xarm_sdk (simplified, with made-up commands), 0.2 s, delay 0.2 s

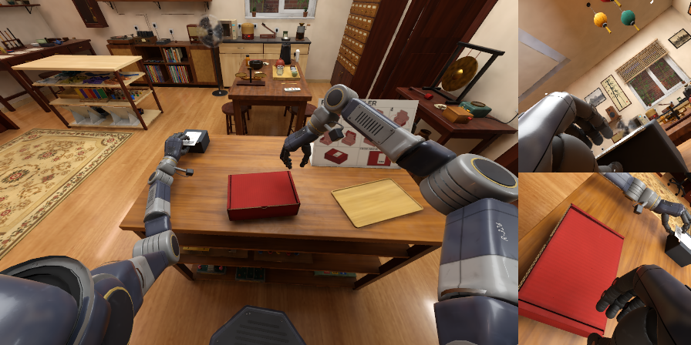R 573 -52 981, 0 -13 -99, -6 99 -13, 26, tips 15 27 124, 21 67 126, 4 67 125, -12 68 122, -28 70 109. L 742 453 896, 89 5 -45, -45 -2 -89, 28, tips 15 -25 125, 21 -68 125, 4 -68 125, -12 -69 122, -28 -71 109. Base. Camera 115 12 1392, 69 10 -71, 14 -99 0
right.set_servo_cartesian([572.9, -52.0, 980.9, -172.5, -0.3, -176.3])
right.set_gripper_position(228)
right.move_thumb(15.1, 26.5, 124.2)
right.move_index(20.8, 67.4, 125.6)
right.move_middle(4.0, 67.2, 125.3)
right.move_ring(-12.3, 67.5, 121.9)
right.move_little(-27.7, 70.0, 109.2)
left.set_servo_cartesian([741.9, 453.1, 896.5, -117.0, 0.0, -87.0])
left.set_gripper_position(248)
left.move_thumb(15.1, -25.0, 124.6)
left.move_index(21.2, -67.8, 124.9)
left.move_middle(3.8, -68.3, 124.9)
left.move_ring(-12.4, -68.6, 121.6)
left.move_little(-27.5, -71.1, 109.0)
base.move(0.0, 0.0, 0.0)

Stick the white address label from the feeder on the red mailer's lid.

right.set_servo_cartesian([572.7, -52.0, 980.9, -172.5, -0.3, -176.3])
right.set_gripper_position(227)
right.move_thumb(15.2, 26.3, 124.3)
right.move_index(20.8, 66.9, 125.7)
right.move_middle(4.1, 67.0, 125.4)
right.move_little(-27.6, 69.8, 109.2)
left.set_servo_cartesian([740.9, 453.1, 897.8, -117.1, 0.0, -86.9])
left.set_gripper_position(247)
left.move_index(21.2, -67.5, 125.0)
left.move_middle(4.5, -67.7, 125.0)
left.move_ring(-13.1, -67.7, 120.9)
left.move_little(-27.6, -71.2, 109.0)
base.move(0.1, 0.0, 0.0)
